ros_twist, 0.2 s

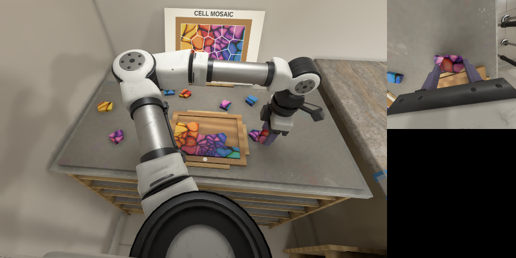R 591 -202 85, 0 0 -100, -100 9 0, 55. Base. Head 5 53. Camera 244 7 548, 60 5 -80, 9 -100 0

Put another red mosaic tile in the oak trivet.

twist: {linear: {x: 0.048, y: 0.239, z: 0.009}, angular: {x: -0.02, y: 0.03, z: 0.52}}
gripper: {position: 0.050}
cmd_vel: {linear: {x: 0.000, y: 0.000}, angular: {z: 0.00}}
head: {pan: 0.00, tilt: 0.00}
